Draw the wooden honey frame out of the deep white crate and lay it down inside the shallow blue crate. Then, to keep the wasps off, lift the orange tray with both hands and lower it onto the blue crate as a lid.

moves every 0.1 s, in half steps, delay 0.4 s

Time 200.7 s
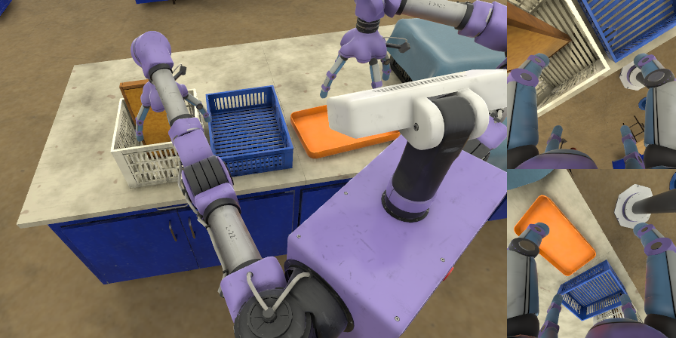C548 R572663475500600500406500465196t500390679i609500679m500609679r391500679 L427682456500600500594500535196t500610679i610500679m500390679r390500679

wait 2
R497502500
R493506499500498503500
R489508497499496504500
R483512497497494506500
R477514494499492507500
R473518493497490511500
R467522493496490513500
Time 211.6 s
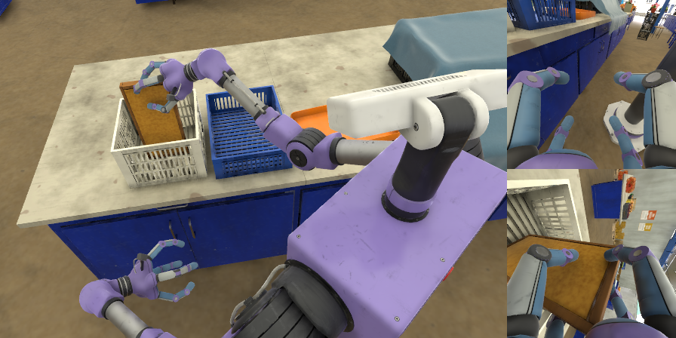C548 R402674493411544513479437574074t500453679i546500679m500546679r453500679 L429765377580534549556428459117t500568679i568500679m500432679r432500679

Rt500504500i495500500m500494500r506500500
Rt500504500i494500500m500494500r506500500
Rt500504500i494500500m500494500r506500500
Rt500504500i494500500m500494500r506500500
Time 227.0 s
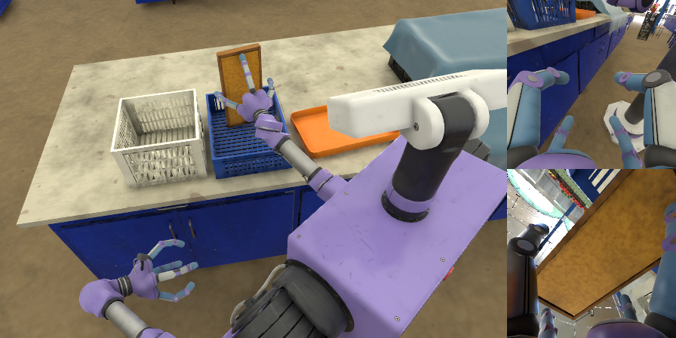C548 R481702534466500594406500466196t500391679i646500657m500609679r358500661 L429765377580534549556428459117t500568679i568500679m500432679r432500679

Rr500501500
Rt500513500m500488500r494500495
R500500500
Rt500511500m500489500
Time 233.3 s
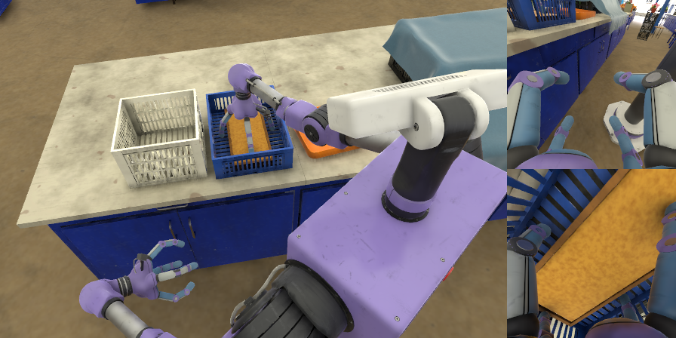C548 R481745518500600500401500485192t500394679i646500657m500606679r352500655 L429765377580534549556428459117t500568679i568500679m500432679r432500679

R500392500r497500497
R500404500
R501430501
R501458501
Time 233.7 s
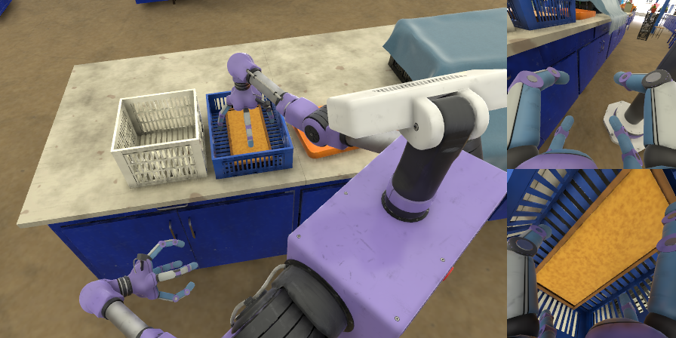C548 R481729518500600500401500485192t500395679i646500657m500606679r357500660 L429765377580534549556428459117t500568679i568500679m500432679r432500679

R500482500
hold
hold
hold
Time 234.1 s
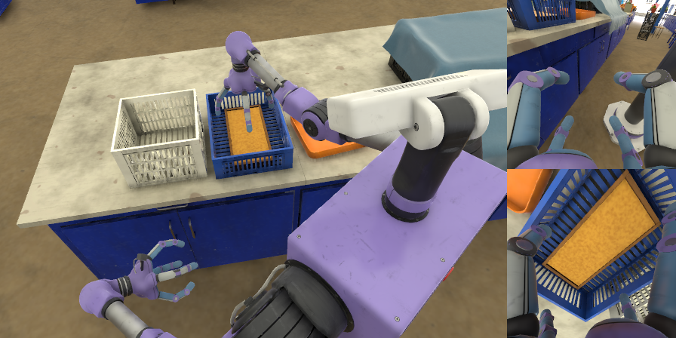C548 R481714518500600500401500485192t500395679i646500657m500606679r356500660 L429765377580534549556428459117t500568679i568500679m500432679r432500679

Ri498500502r498500499
Rt500498500i490500508m500501500r507500505
Rt500497500i477500516m500503500r521500514
Rt500497500i469500518m500503500r530500517
Rt500498500i474500513m500502500r526500514
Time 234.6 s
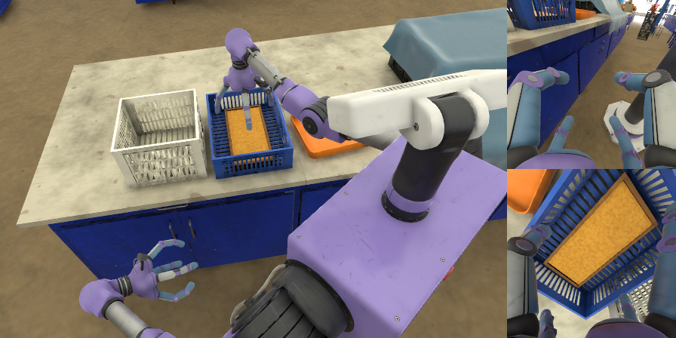C548 R481713518500600500401500485192t500395679i646500657m500606679r356500659 L429765377580534549556428459117t500568679i568500679m500432679r432500679

hold
hold
hold
hold
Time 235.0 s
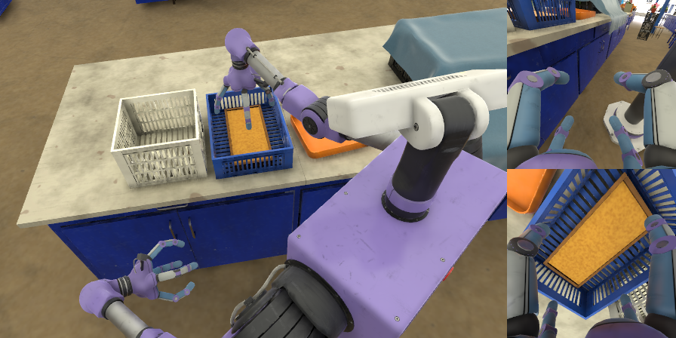C548 R481713518500600500401500485196t500391679i616500676m500609679r384500676 L429765377580534549556428459117t500568679i568500679m500432679r432500679

R511500506501502501500t500505500i494500500m500495500r506500500
R527500515501504504500t500511500i488500500m500489500r511500500
R550498530501508504500t500510500i488500500m500488500r511500500
R567496541503512506500t500502501i496500501m500497501r502500501
R584496546504514507500t500509502i483500503m500483503r516500503
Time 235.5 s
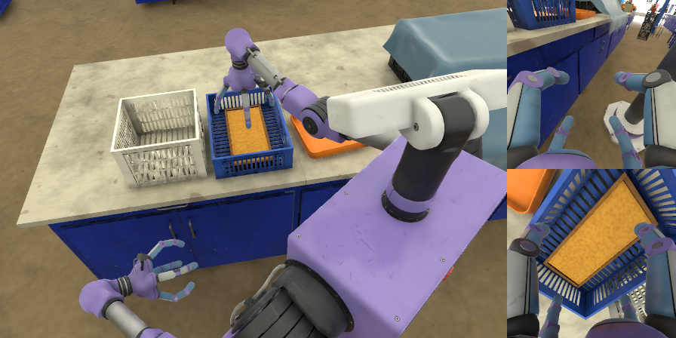C548 R481713518500600500401500485196t500391679i610500679m500609679r390500679 L429765377580534549556428459117t500568679i568500679m500432679r432500679

R593498548504514507500t500505499i490500500m500490499r509500499
R599498545504514504500t500507498i492500499m500493498r506500498
R601500544506514503500t500506498i494500498m500495498r504500497
R600504541504512501500t500507500i491500499m500490500r509500499
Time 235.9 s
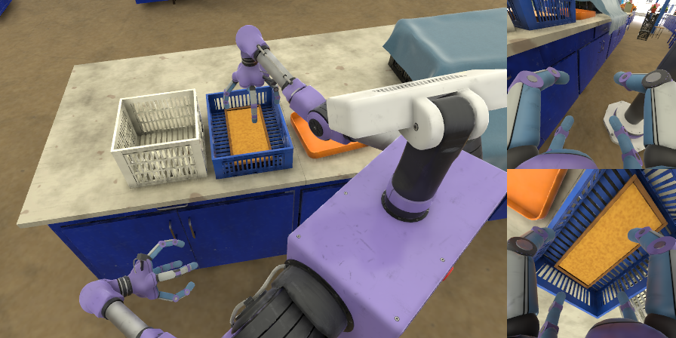C548 R492713525496600502400497492179t500400680i598500679m500599680r400500680 L429765377580534549556428459117t500568679i568500679m500432679r432500679

R602508539503510500500t500508500i489500500m500488500r511500500
R603512538503510500500t500510500i488500500m500488500r513500500
R605514537503510500500t500509500i488500500m500489500r512500500
R603516535503510500500t500508500i488500500m500488500r512500500
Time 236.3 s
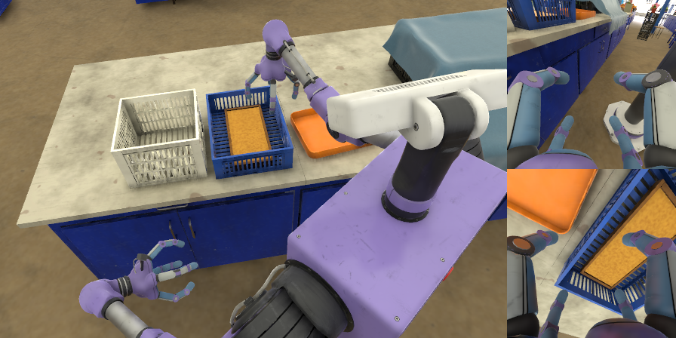C548 R513712535494600507400493502155t500411679i584500679m500585679r413500679 L429765377580534550556428459117t500568679i568500679m500432679r432500679

R603516535503510500500t500507500i488500500m500488500r512500500
R603516535503510497500t500508500i488500500m500488500r512500500
R602516534503510500500t500511500i488500500m500488500r512500500
R600518532504512501500t500512500i489500500m500488500r512500500
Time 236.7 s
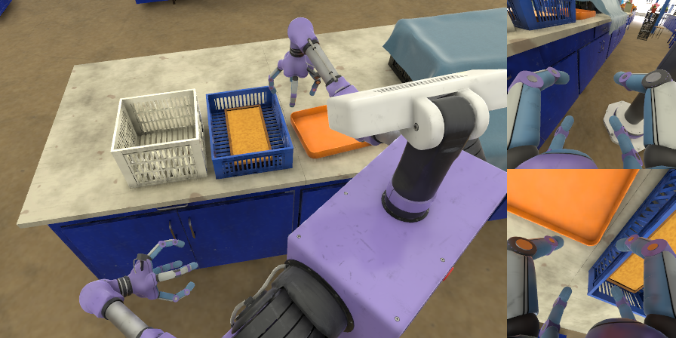C548 R535715543494599510401493509129t500422679i570500679m500571679r428500679 L429765377580534550556428459117t500568679i568500679m500432679r432500679

R603518529504514501500t500512500i490500500m500490500r512500500
R602520528504514501500t500512500i489500500m500489500r512500500
R602520528506516503500t500512500i490500500m500490500r512500500
R603522527506518503500t500512500i488500500m500488500r512500500
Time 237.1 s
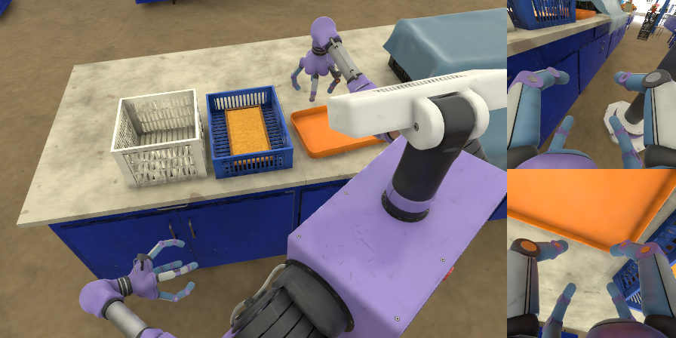C548 R557718550495599512402493517103t500434679i555500679m500556679r442500679 L429765377580534550556428459117t500568679i568500679m500432679r432500679

R605522525504520504500t500512500i494500500m500494500r511500500
R603524524504520504500t500512500i494500500m500494500r505500500
R603524524507520504500t500502499i495500498m500495498r504500498
R595520521508520503500t500510496i481500493m500481493r517500493
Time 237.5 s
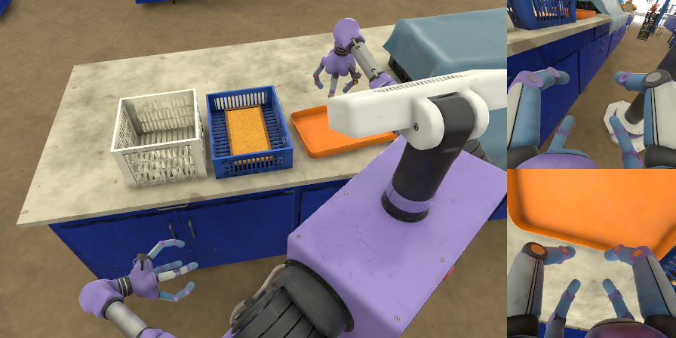C548 R579723556495599516404491527074t500450679i543500679m500543679r457500679 L429765377580534550556428459117t500568679i568500679m500432679r432500679

R585516517507518501500t500503499i496500498m500495498r504500498
R561512513504514501500t500513496i486500494m500486494r515500494
R538508507503508500500t500499503i508500504m500508504r492500504
R517502503503504500500t500501500i498500500m500498500r502500500
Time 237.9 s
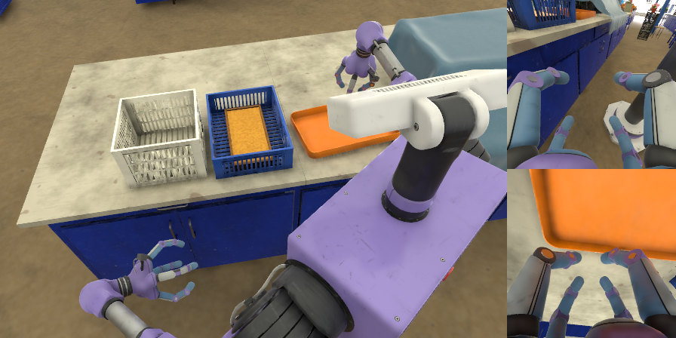C548 R600728561495598520410487541055t500460678i534500678m500535678r465500678 L429765377580534550556428459117t500568679i568500679m500432679r432500679

Rt500496503i510500505m500510505r490500505
Ri506500502m500506502
R499500501
hold
